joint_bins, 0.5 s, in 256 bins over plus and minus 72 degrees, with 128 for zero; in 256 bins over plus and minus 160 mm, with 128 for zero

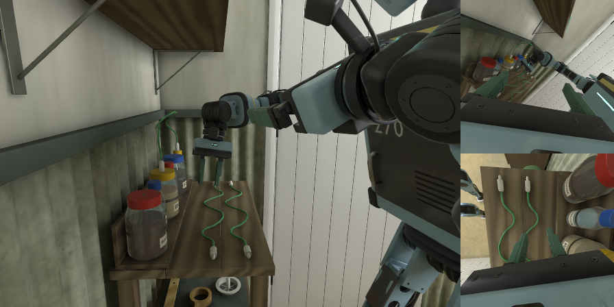R joints 83 56 -76 102 84 -71 126, 498 -259 151, 15 29 -95, 98 11 18, 38. L joints 40 38 -4 123 -71 64 -8, 409 145 399, 18 -98 -7, -88 -19 43, 110. Torso joints 488. Base. Camera 548 502 399, -15 -97 -21, -99 15 0

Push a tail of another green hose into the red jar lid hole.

112 113 132 115 141 148 139 88 128 128 128 128 128 128 128 255 128 128 128 128
